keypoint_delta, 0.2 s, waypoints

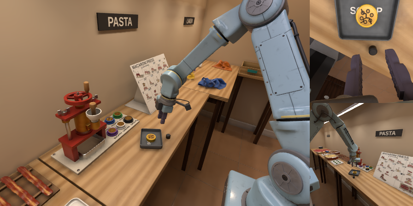R 61 409 588, -13 99 -4, -26 0 97, 31. Base. Camera 528, 3 48 87, 100 -7 0

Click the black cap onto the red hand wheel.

R536536510499500501500500501 B500500500
